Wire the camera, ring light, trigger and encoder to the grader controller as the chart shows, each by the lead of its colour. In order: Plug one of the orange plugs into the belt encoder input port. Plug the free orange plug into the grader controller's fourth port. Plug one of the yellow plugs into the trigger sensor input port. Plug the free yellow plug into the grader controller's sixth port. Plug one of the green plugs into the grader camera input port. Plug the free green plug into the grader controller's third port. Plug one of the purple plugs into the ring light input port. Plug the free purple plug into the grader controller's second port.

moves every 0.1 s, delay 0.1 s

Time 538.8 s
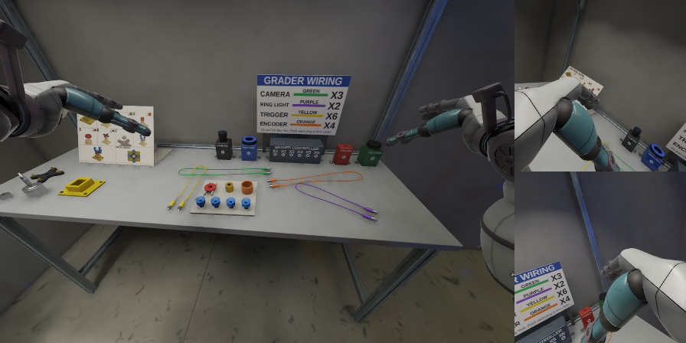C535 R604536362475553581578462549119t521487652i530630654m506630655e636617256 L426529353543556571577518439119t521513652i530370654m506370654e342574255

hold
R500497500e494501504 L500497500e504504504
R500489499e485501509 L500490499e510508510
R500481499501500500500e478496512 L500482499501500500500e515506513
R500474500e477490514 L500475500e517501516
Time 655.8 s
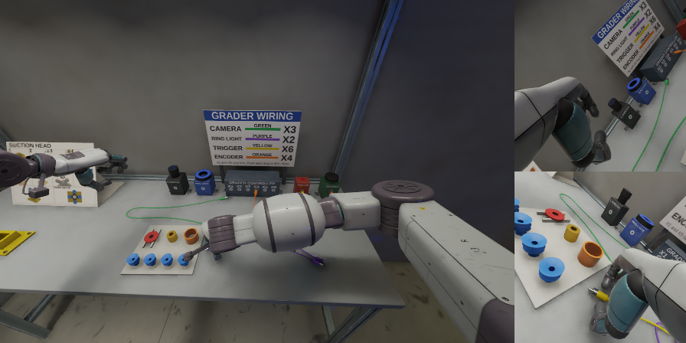C535 R463650347498600501455498589016t524533633i525584635m508554592e590576326 L375590374499591542455537419017t524468633i525415635m508446593e330546224

Rt500504500i500495500
R501500500t500504500
Ri500495500
Rt500502500i500495500
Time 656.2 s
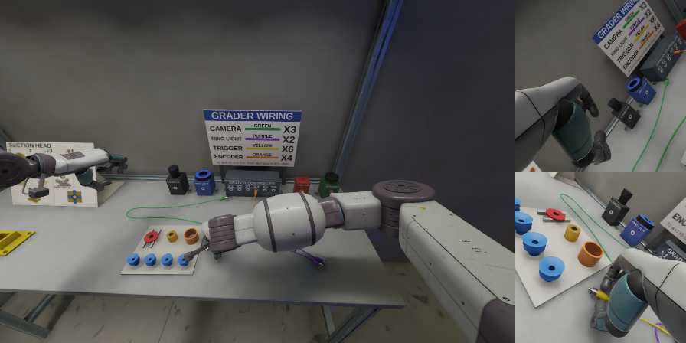C535 R463650347498600501454498589010t524536633i526579635m508554592e591576326 L375590374499591542455537419017t524468633i525415635m508446593e330546223

R500501500t500502500i501495500
Rt500502500i501495500
Rt500503500i501496500
Rt500503500i500496500
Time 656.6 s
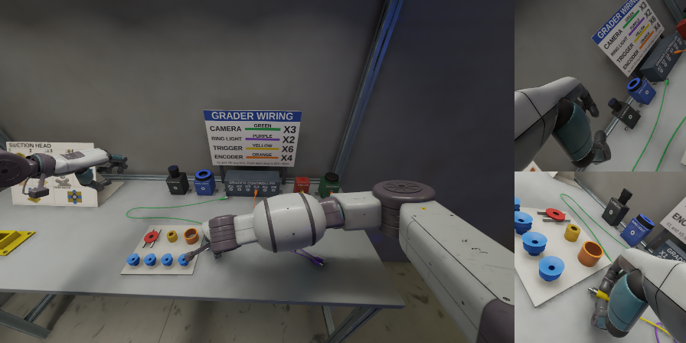C535 R463650347498600501454498589004t524539633i527573635m508554592e591576326 L375590374499591542455537419017t524468633i525415635m508446593e330546223

Rt500504500i500496500
Rt500501499i500499499
Rt501506497i501495497m500500497
Rt501510495i502491495m500499496
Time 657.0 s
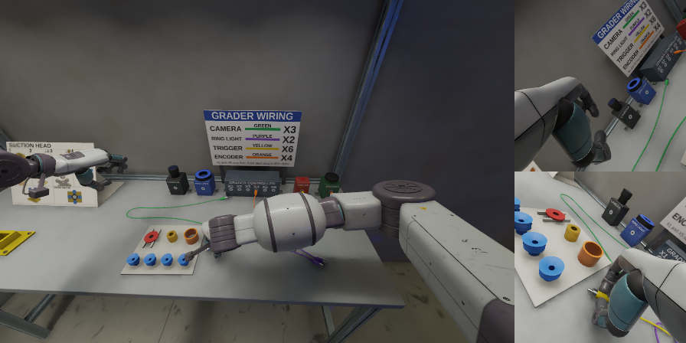C535 R463650347498600501454498589002t524541633i527571635m508554592e591576326 L375590374499591542455537419017t524468633i525415635m508446593e330546223

R499499500t501511495i502490495m500500496
R499496500t502512495i502489495m500500496
R500491500m500500496
R501486501m500500496
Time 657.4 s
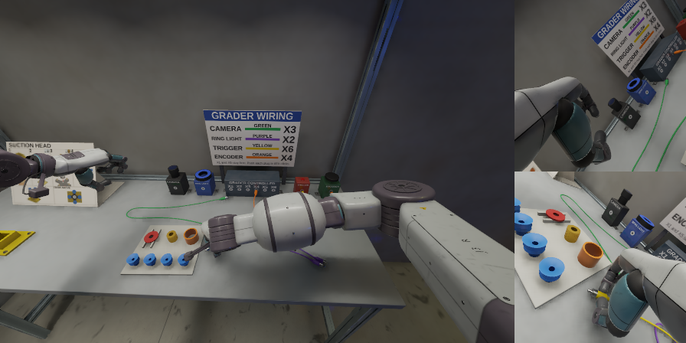C535 R463649347498600501454498589000t524542632i528570634m509554587e591576326 L375590374499591542455537419017t524468633i525415635m508446593e330546223

R505477502501504502500m500500496e507490501
R509469503503509504500e511491499
R517465506506514507500m500500496e517496495
R523467509508519508500e520501492
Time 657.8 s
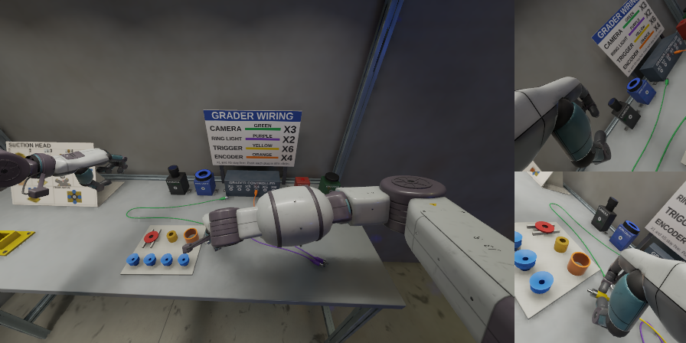C535 R465638348493600505462493592000t524542633i528569635m509554582e594572326 L375590374499591542455537419017t524468633i525415635m508446593e330546223

R527471511508522509500e519505491
R528474512508523509500m500501499e515506492
R527479512507523508500e511508494
R526481512506523507500e506508495
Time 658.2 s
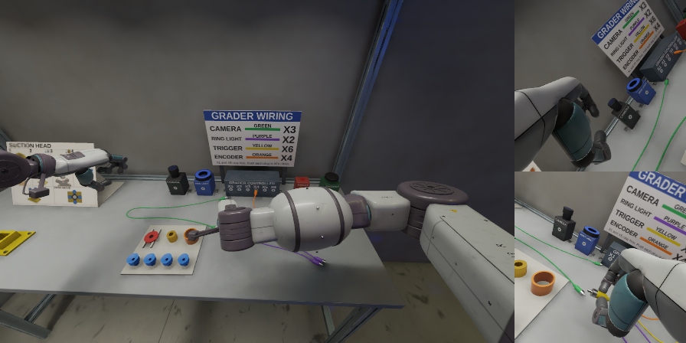C535 R476625353483597520494479598000t524542633i528569635m509555579e602573323 L375590374499591542455537419017t524468633i525415635m508446593e330546224

R526481512505524506500e502508496
R526481511504524506500e499507498
R525483512503525506500e497508499
R525484513502525506500e495508500
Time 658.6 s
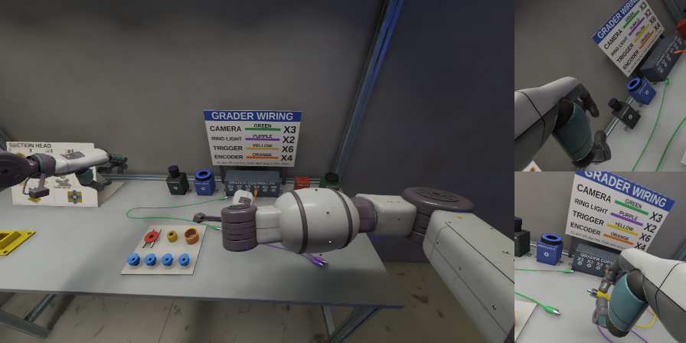C535 R488617359481593532530474592000t524542633i528569635m509555579e604577321 L375590374499591542455537419017t524468633i525415635m508446593e330546224

R525484514500525506500e494507500
R526487515498525506500e494507500
R525488517497524506500e497492505
R525491518495523506500e501465511
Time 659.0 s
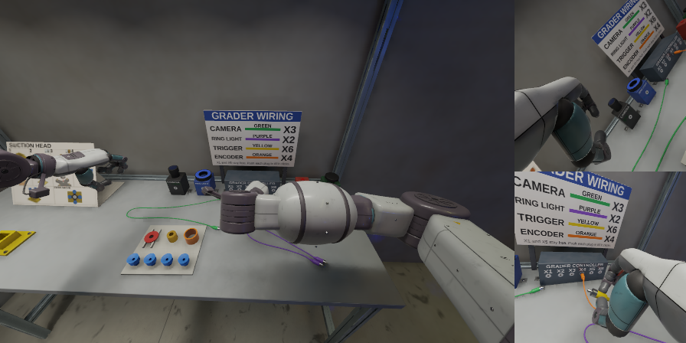C535 R499610365484591537563480575000t524542633i528569635m509555579e603580320 L375590374499591542455537419017t524468633i525415635m508446593e330546224

R525493520494523507500e503458511
R526496522492523508500e505468506
R525505523489522508500e505479503
R522508524489521509500e505481502
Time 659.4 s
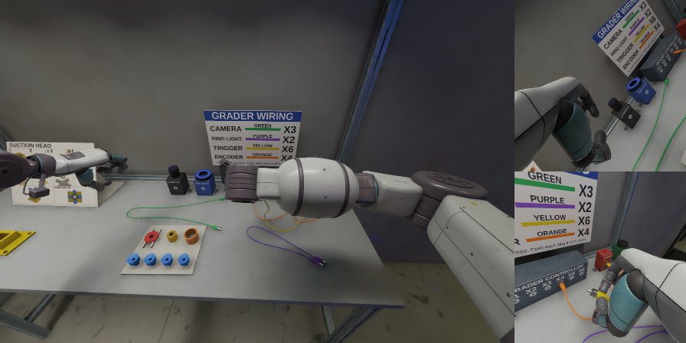C535 R509608373485593534585495552000t524542633i528569635m509555579e605567323 L375590374499591542455537419017t524468633i525415635m508446593e330546224

R518512524488520510500e504488501
R516518524487518511500e503493500
R514521524486517511500e501501499
R513522524485517511500e499510498
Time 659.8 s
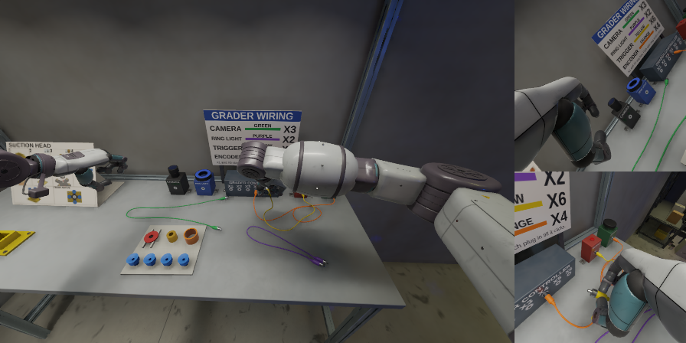C535 R517614383478595522596517524000t524542633i528569635m509555579e607562323 L375590374499591542455537419017t524468633i525415635m508446593e330546223

R513527523484516511500e496518498
R512528524485515511500e495519498
R511529524486513510500e492518499
R509529523488511509500e490517500
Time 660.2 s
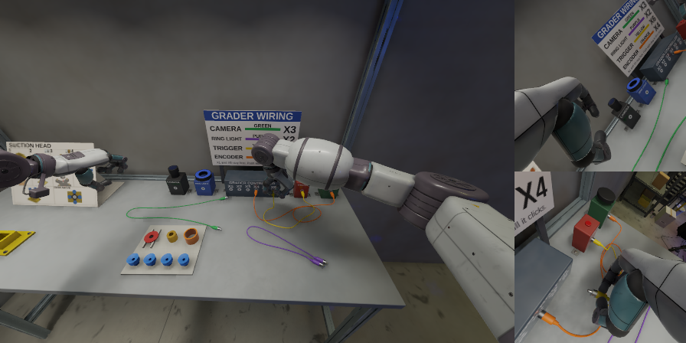C535 R521626392465594507594535496000t524542633i528569635m509555579e605568323 L375590374499591542455537419017t524468633i525415635m508446593e330546223

R506528519493507506500e491513501
R503525514
R501518510
R501512506
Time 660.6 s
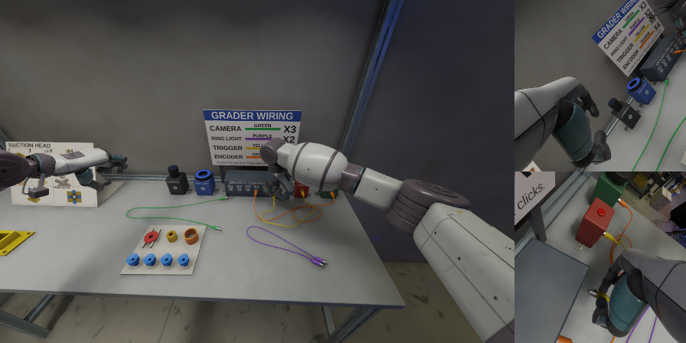C535 R523637399459591500590541484000t524542633i528569635m509555579e601573323 L375590374499591542455537419017t524468633i525415635m508446593e330546223

hold
R500503500
hold
hold
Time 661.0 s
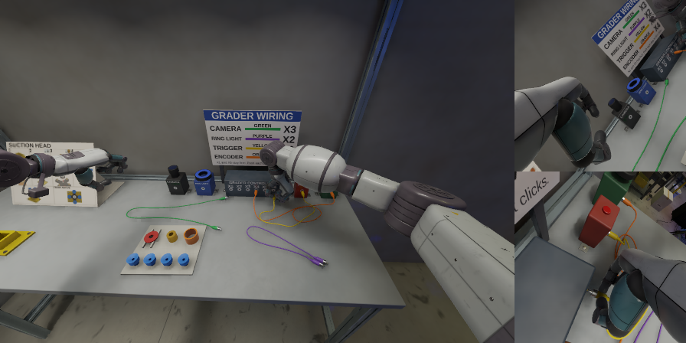C535 R523639401459591501590541485000t524542633i528569635m509555579e600575323 L375590374499591542455537419017t524468633i525415635m508446593e330546223

hold
R500499502
R500498504
R500498505499500500500
R499499505498500500500
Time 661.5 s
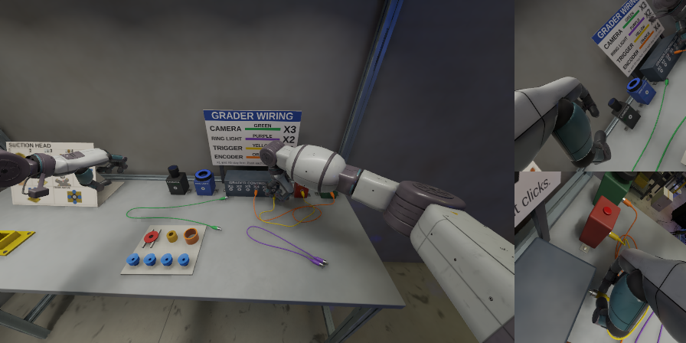C535 R523639401459591501590541485000t524542633i528569635m509555579e599575324 L375590374499591542455537419017t524468633i525415635m508446593e330546223

R499499505
R500499505499500500500
R500499505
R500499505
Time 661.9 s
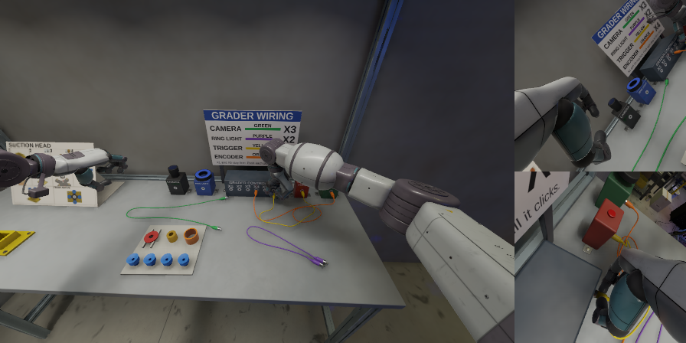C535 R523639403459591499590540484000t524542633i528569635m509555579e597574325 L375590374499591542455537419017t524468633i525415635m508446593e330546223

R500499505
R500500505
R500500505
R500500506
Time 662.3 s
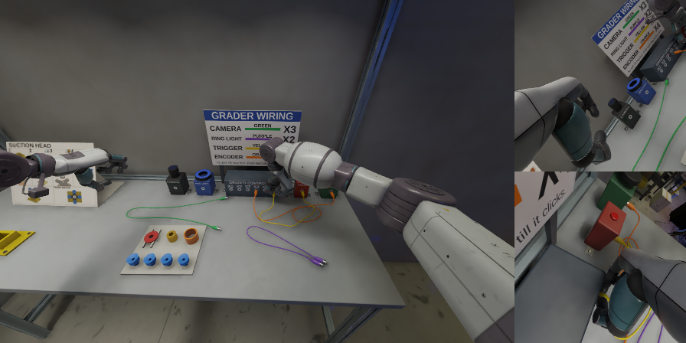C535 R523638405459591499590540484000t523542632i528570635m509555579e595574325 L375590374499591542455537419017t524468633i525415635m508446593e330546224

R500500507
R500501508
R500500509
R499500508
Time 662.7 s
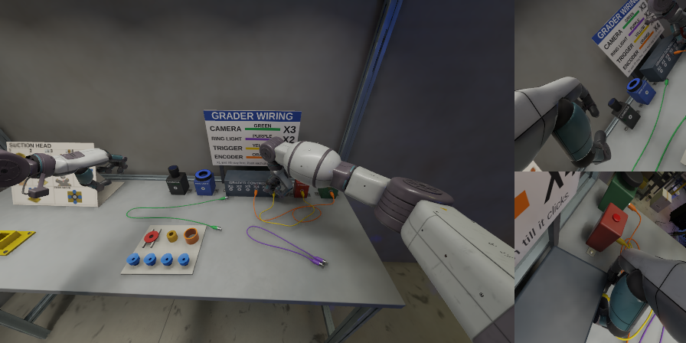C535 R523638407459591499590540484000t522543632i527570635m509555579e594574326 L375590374499591542455537419017t524468633i525415635m508446593e330546224

R500500507
R500501507
Rt505511496i502489494
hold
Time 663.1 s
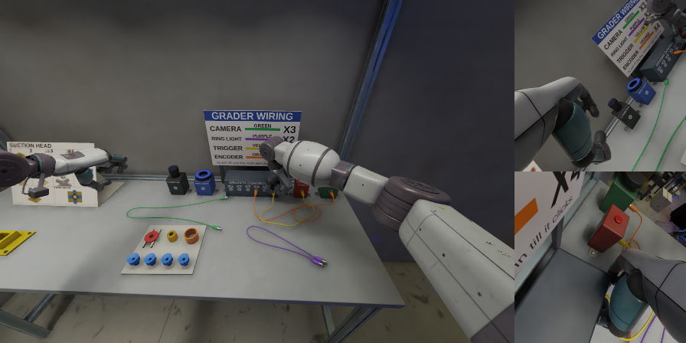C535 R523638409459591499590540484000t522543632i527570635m509555579e593574327 L375590374499591542455537419017t524468633i525415635m508446593e330546224

hold
R500501503
R500501500
R500501499
R500501498
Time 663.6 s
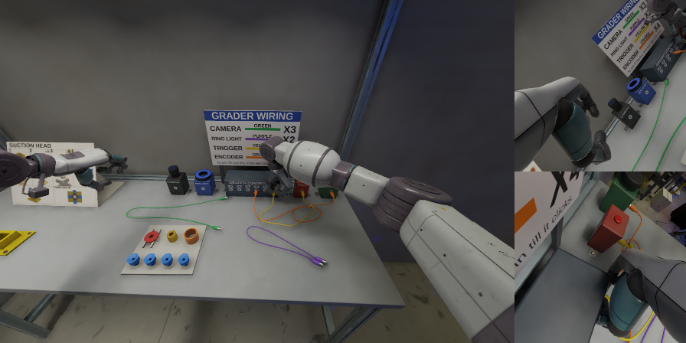C535 R523638408459591500590540484000t522543632i527570635m509555579e594574326 L375590374499591542455537419017t524468633i525415635m508446593e330546224

hold
hold
Rt504508497i502492496 L505502501
Rt501503499i500497499 L512506503
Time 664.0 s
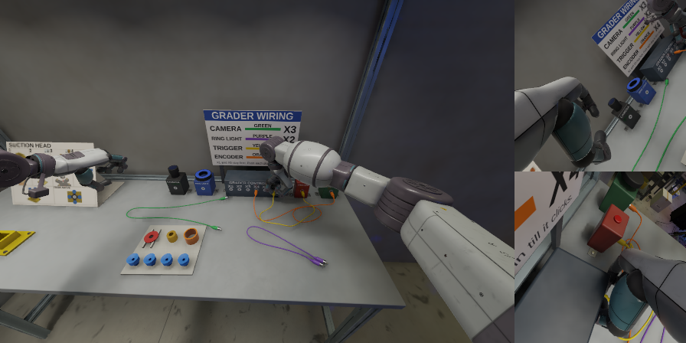C535 R523638407459591499590540484000t523543632i527570635m509555579e594574326 L375590374499591542455537419017t524468633i525415635m508446593e330546223

Rt499500500i499500500 L521511506499499500500
R500500499t500499500i500501500 L528514509498497501500
R499496498i500501500 L536518511498494501500
R499490496t500499500i500501500 L541520512498491501500
